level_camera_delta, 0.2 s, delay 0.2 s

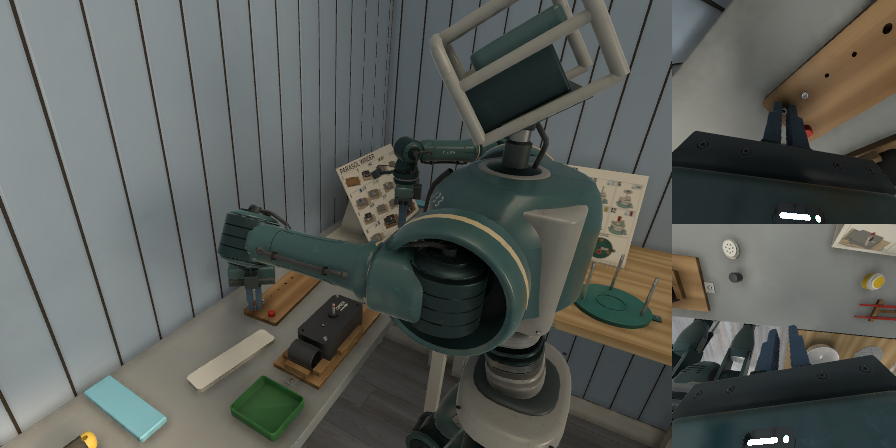R 192 466 1001, 0 100 0, 22 0 98, 15. L -203 616 813, -1 100 0, 99 1 13, 8. Base. Camera 1494, 0 43 90, 100 -1 0

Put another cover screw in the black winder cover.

R500500500 L508432494500487500492
